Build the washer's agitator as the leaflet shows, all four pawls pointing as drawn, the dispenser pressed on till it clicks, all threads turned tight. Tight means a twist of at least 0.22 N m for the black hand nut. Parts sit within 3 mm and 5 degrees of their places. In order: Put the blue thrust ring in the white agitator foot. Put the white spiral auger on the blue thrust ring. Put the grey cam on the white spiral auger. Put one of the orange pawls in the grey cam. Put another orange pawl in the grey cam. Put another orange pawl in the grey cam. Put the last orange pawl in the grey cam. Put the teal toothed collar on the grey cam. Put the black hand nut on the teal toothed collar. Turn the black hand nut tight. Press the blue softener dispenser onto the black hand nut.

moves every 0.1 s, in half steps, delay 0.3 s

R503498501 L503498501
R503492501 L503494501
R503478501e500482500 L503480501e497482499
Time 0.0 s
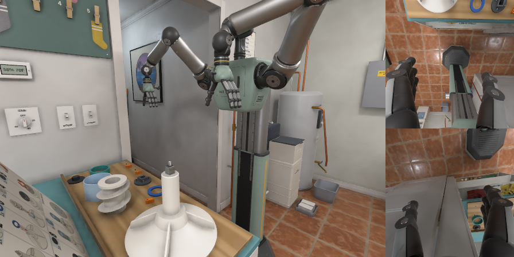C512 R420527575499600499565500424126t500425645i523574647m500574647r477574647e469430524 L527517437499600500435499576126t500576645i523426647m500426647r477426647e595428408

R503464501e497466499 L503464501e497466499
R503460501e497460499 L503458501e496458500
R504466500e497466499 L504466500e495464498
R503478501e497480499 L503478501e495478498
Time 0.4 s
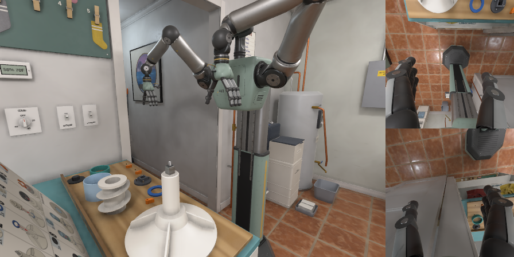C512 R420524575500600499565500424126t500425645i523574647m500574647r477574647e469428524 L527514437499600500435499576126t500576645i523426647m500426647r477426647e595427408

L503494501
hold
hold
hold
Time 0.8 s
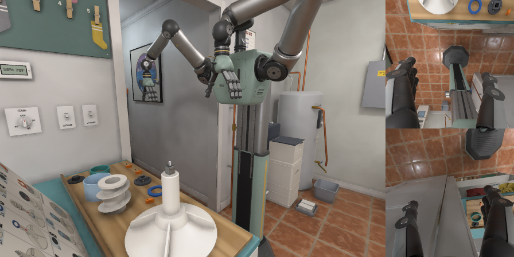C512 R420518575500600499565500424126t500425645i523574647m500574647r477574647e469421524 L527508437499600500435500576126t500576645i523426647m500426647r477426647e595419408

hold
Ri500503499r500503499
Ri500511495r500511495
Ri500520489r500520489
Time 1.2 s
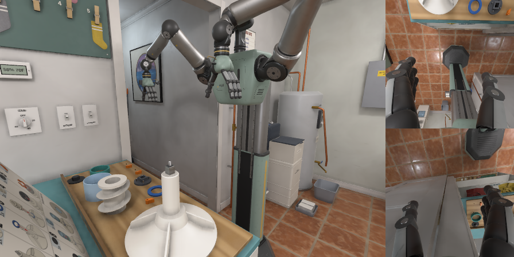C512 R420518575500600499565500424126t500425645i523574647m500574647r477574647e469421524 L527508437499600500435500576126t500576645i523426647m500426647r477426647e595419408

Ri500519489r500519489
Ri500516489r500516489
Ri500511491r500511491
Ri500507494r500507494
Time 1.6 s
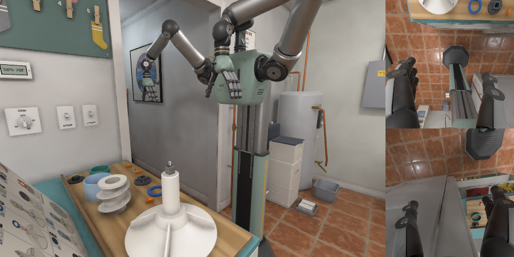C512 R420518575500600499565500424126t500425645i523588640m500574647r477588640e469421524 L527508437499600500435500576126t500576645i523426647m500426647r477426647e595419408

hold
hold
R510508504t500504500m500496500
R520520507500498500500t500507500m500493500
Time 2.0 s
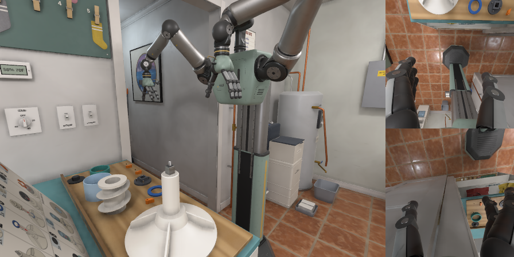C512 R420518575500600499565500424126t500424645i523601630m500574647r477601630e469421524 L527508437499600500435500576126t500576645i523426647m500426647r477426647e595419408

R535538511500496500500t500510500m500491500
R548556517500494500500t500510500m500490500
R557568522500492500500t500509500m500490500
R561574522500492500500t500508499m500490499
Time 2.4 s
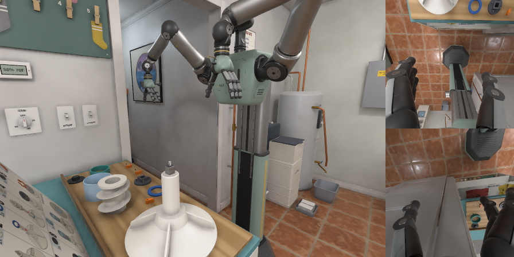C512 R422521576500600499566500425120t500430645i523602629m500568647r477602629e468422523 L527508437499600500435500576126t500576645i523426647m500426647r477426647e595419408

R561576522500492500500t500506499m500489499
R561576522500492500500t500506500m500489500e467538505
R563576521500492500500t500507500m500489500
R563574521500492500500t500508500m500494500
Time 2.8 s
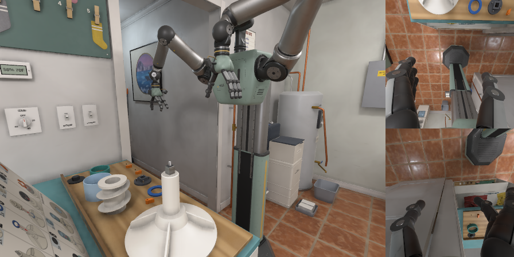C512 R434537580500600499570500429096t500440645i523602629m500555647r477602629e463429521 L527508437499600500435500576126t500576645i523426647m500426647r477426647e595419408

R561572522500492500500t500509500m500495500
R559572521500492500500t500509500m500498500
R550560516500494500500t500501500m500493500
R538542512500496500500t500514499i500497503m500473495r500497503
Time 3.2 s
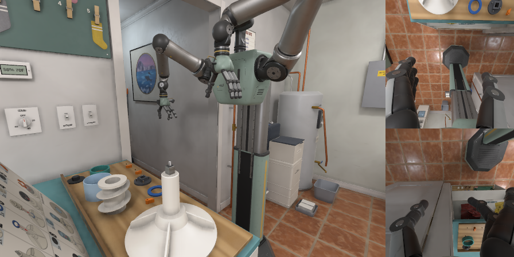C512 R448553585500600500574500433078t500448645i523602629m500544646r477602629e455438524 L527508437499600500435499576126t500576645i523426647m500426647r477426647e595419408

R523524508t500499499i500501500m500501500r500501500
Rt500501500
Rt500503500m500510502
Rt500501500m500506500
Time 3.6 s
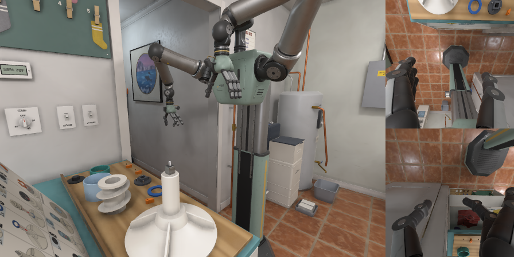C512 R457565588500600500577500436054t500456645i523601630m500528645r477601630e447449530 L527508437499600500435500576126t500576645i523426647m500426647r477426647e595419408

hold
hold
R503498501m500501500
hold
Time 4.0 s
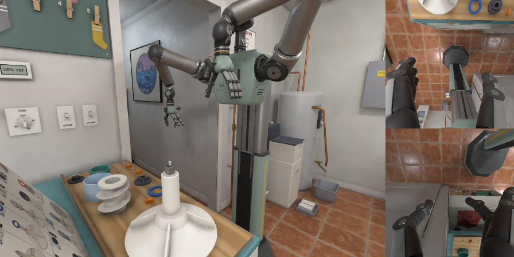C512 R457566588500600500577500436065t500457645i523601630m500540646r477601630e447450530 L527508437499600500435500576126t500576645i523426647m500426647r477426647e595419408

R505498502
hold
R503498501
hold
hold
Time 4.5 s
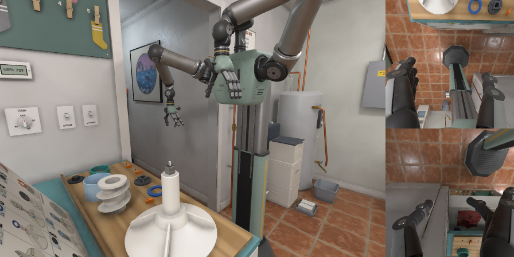C512 R458566588500600500577500436068t500456645i523601630m500542646r477601630e447450530 L527508437499600500435500576126t500576645i523426647m500426647r477426647e595419408

B501500505
B503500513
B505500522
B507501531
B509501539
B511501546
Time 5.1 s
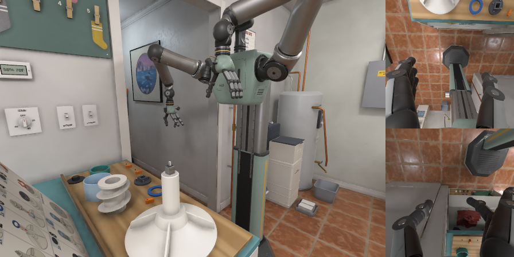C512 R456566586500600500578500438068t500456645i523601630m500542646r477601630e446450528 L528508436499600500433500574126t500576645i523426647m500426647r477426647e597419408

B512502552
B514502559
B515502565
B516502570
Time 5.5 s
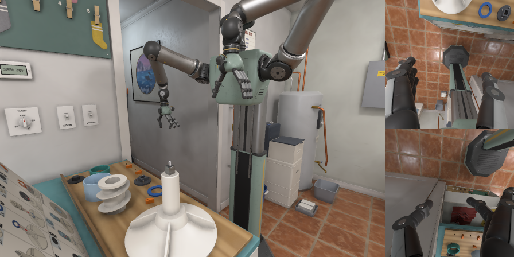C512 R448566569500600500585500447068t500456645i523601630m500542646r477601630e445450510 L536508428499600500425500566126t500576645i523426647m500426647r477426647e608419408

B517503575
B517503578
B518503581
B519502582
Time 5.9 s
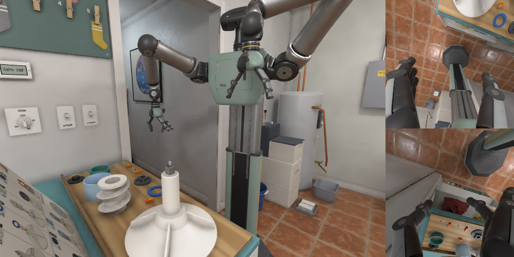C512 R438566539500600500593500464068t500456645i523601630m500542646r477601630e447450480 L552508418499600500414500551126t500576645i523426647m500426647r477426647e626419412

B519502582
B518503581
B518503580
B518503578
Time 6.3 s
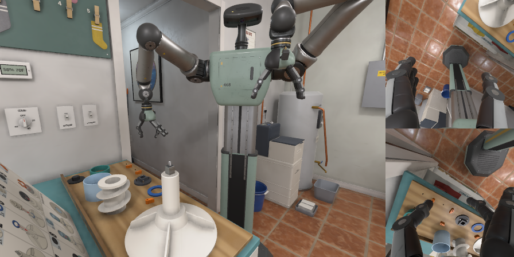C512 R435566499500600500599500488068t500456645i523601630m500542646r477601630e457450445 L575508409499600500404500528126t500576645i523426647m500426647r477426647e648419422

B517502574
B516502569
R502498504498500501500 B515502565
B514502560
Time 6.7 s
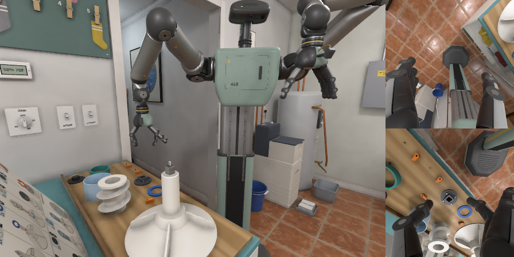C512 R441566460500600500599500512068t500456645i523601630m500542646r477601630e476450413 L599508407500600500400500504126t500576645i523426647m500426647r477426647e667419436

B512501553
B510501546
B508501538
B507501530
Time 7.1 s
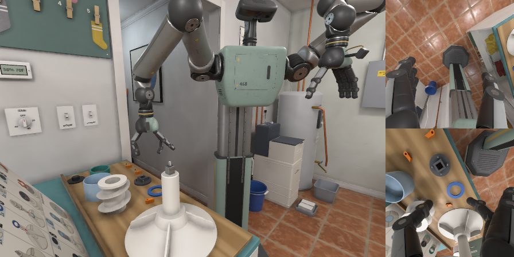C512 R454566430500600500595500532068t500456645i523601630m500542646r477601630e496450390 L618508409500600499401499485126t500576645i523426647m500426647r477426647e679419451

B505501521
B503500513
hold
hold
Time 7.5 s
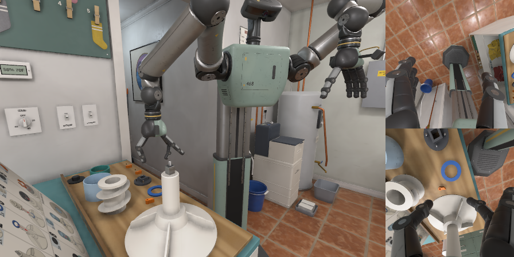C512 R464565413500600500590500543068t500456645i523601630m500542646r477601630e511450379 L630508412500600499404499473126t500576645i523426647m500426647r477426647e685419461

hold
hold
hold
hold
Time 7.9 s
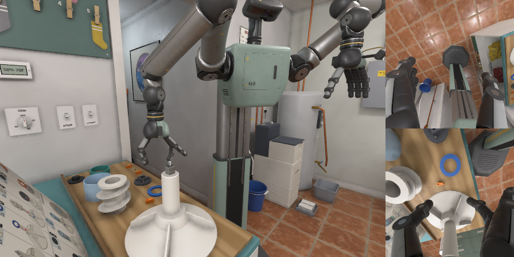C512 R466566410500600500589500545068t500456645i523601630m500542646r477601630e514450377 L632508413500600499404499471126t500576645i523426647m500426647r477426647e686419463

R496514510491496495500
R490532522483492485500
R481548532476488480500e353546512
R476558536470486476500e326564534
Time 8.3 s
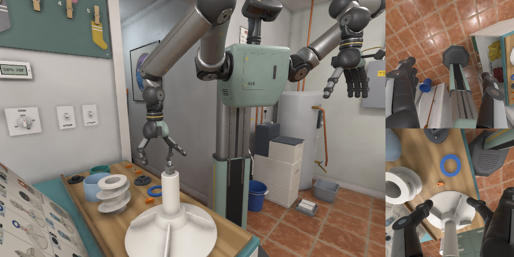C512 R466566410500600500589500545068t500456645i523601630m500542646r477601630e514450377 L632508413500600499404500471126t500576645i523426647m500426647r477426647e686419463

R477562538466486475500e316564562
R479562539464486476500
R481562538465484478500
R483558537465486480500e359552629
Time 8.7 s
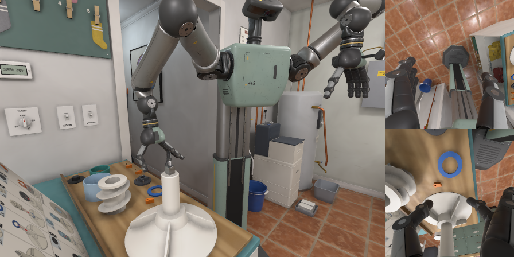C512 R463575415514598484585496552068t500456645i523601630m500542646r477601630e484459381 L632508413500600499404499471126t500576645i523426647m500426647r477426647e686419463

R483554533467488483500e378538644
R490550524478494490500e418528621
R496542512492498497500e461516566
R501526502e486508528
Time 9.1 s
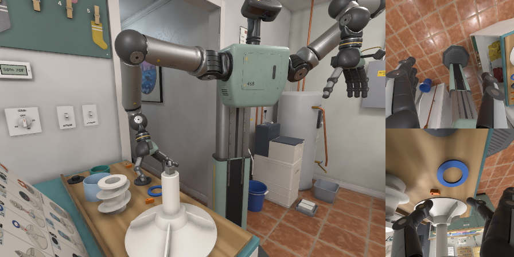C512 R459589422533587463578497563068t500456645i523601630m500542646r477601630e449472404 L631508413500600499404500471126t500576645i523426647m500426647r477426647e686419463

Re498502510
hold
hold
hold
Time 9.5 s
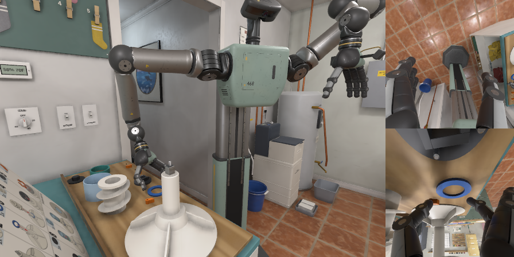C512 R458598424539581455576500565068t500456645i523601630m500542646r477601630e437476422 L632508413500600499404500471126t500576645i523426647m500426647r477426647e686419463

hold
R500498504
R502498504
R502498504
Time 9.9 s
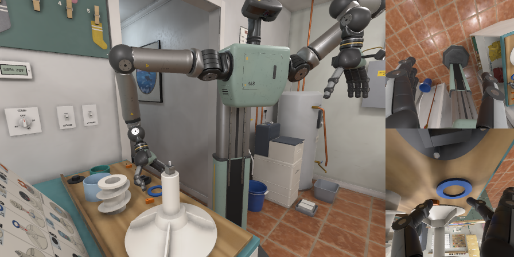C512 R458598424538581456576500565068t500456645i523601630m500542646r477601630e437476422 L632508412500600499404500471126t500576645i523426647m500426647r477426647e686419463

hold
R502498504
hold
hold
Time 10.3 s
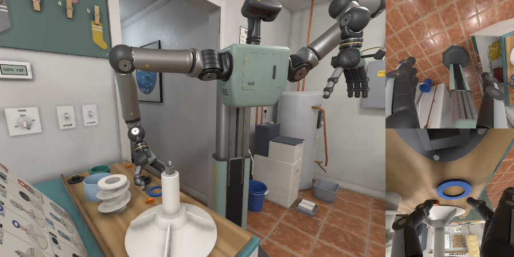C512 R458598424538581456576500565068t500456645i523601630m500542646r477601630e437476422 L632508413500600499404500471126t500576645i523426647m500426647r477426647e686419463

R508506510
R513514514
R509518511
R503520507
R502512504
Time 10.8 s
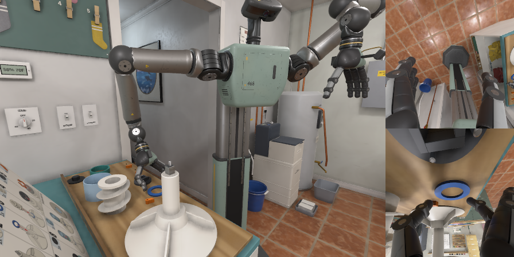C512 R459599425538581456576500565068t500456645i523601630m500542646r477601630e437476423 L632508412500600499404500471126t500576645i523426647m500426647r477426647e686419463

hold
hold
Rt500502500m500498500
Rt500505500m500495500
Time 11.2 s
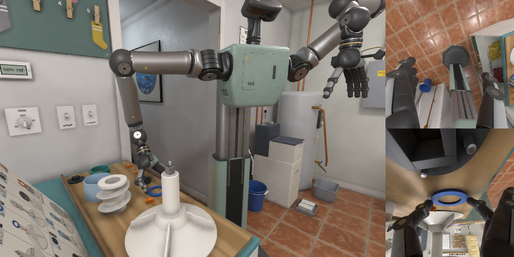C512 R459603427538581456576500565068t500456645i523601630m500542646r477601630e435479427 L632508413500600499404500471126t500576645i523426647m500426647r477426647e686419463

hold
Rt500505500m500495500
Rt500505500m500495500
R501500502t500505500m500500501
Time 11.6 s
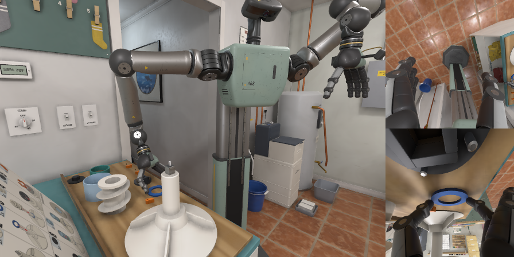C512 R459603426538581456576500565063t500459645i523601630m500540646r477601630e435478426 L632508412500600499404500471126t500576645i523426647m500426647r477426647e686419463

Rt500505500
Rt500505500
Rt500505500
Rt500505500
Rt500503499m500495499
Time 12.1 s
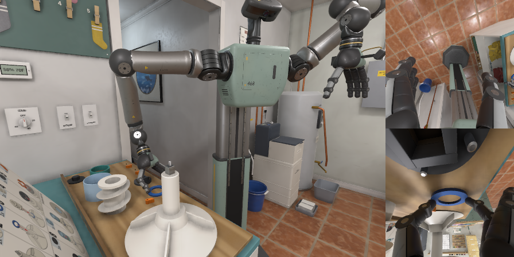C512 R459603426538581456576500565057t500464645i523601630m500539647r477601630e435478427 L632508413500600499404500471126t500576645i523426647m500426647r477426647e686419463

Rt500506499i500499500m500490499r500499500
Ri500498501m500489498r500498501
Rt500507498i500498502m500488498r500498502
Rt500508498i500499500m500487498r500499500
Rt500510498m500486498
R501500502i500499500m500484497r500499500
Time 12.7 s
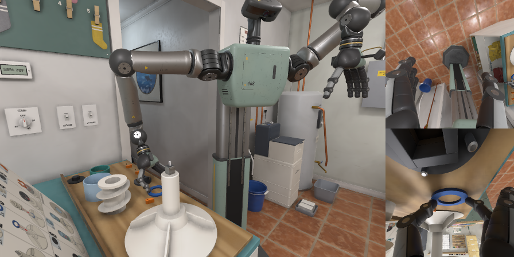C512 R459603426538581456576500565056t500465645i523598633m500539647r477598633e435478426 L632508413500600499404500471126t500576645i523426647m500426647r477426647e686419463

Rt500511498m500483497
Rt500512498i500502499m500481497r500502499
Rt500513497m500480496
Rt500514497i500502498m500478496r500502498
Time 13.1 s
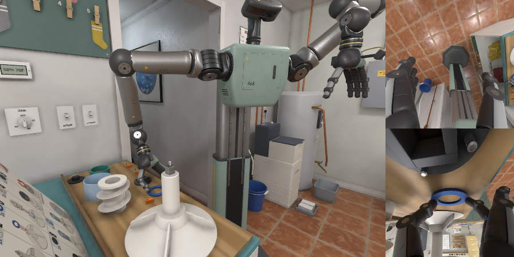C512 R459603426538581456576500565056t500465645i523593637m500539647r477593637e435478426 L632508413500600499404500471126t500576645i523426647m500426647r477426647e686419463

hold
R501498502t500516497i500498502m500476495r500498502
R501496502t500517496i500494504m500474494r500494504
R503490501
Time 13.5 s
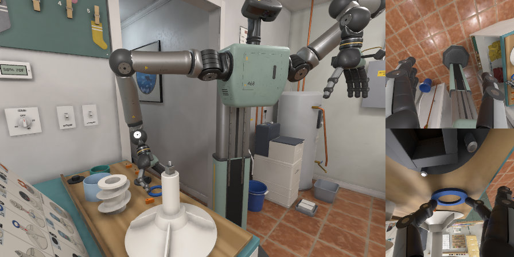C512 R459603426538581456576500565055t500465645i523593637m500539647r477593637e435478427 L632508413500600499404500471126t500576645i523426647m500426647r477426647e686419463

R503486501t500518496m500472493
R503478503t500519495i500497502m500475492r500497502
R503468501t500516496i500496502m500483495r500496502
R505460491499492498500t500493504i500516488m500511507r500516488
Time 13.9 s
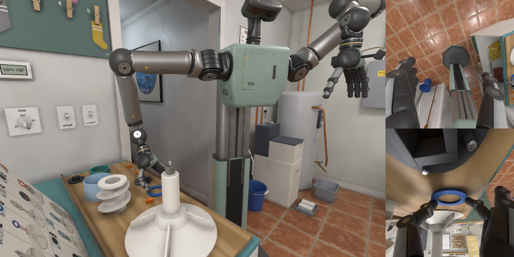C512 R459602426538581455576500565042t500470644i523589640m500531646r477589640e436478426 L632508413500600499404500471126t500576645i523426647m500426647r477426647e686419463

R507472491499490498500t500492505m500512508
Rt500495504m500508506
Rt500501502m500498502
Rt500503501m500495500
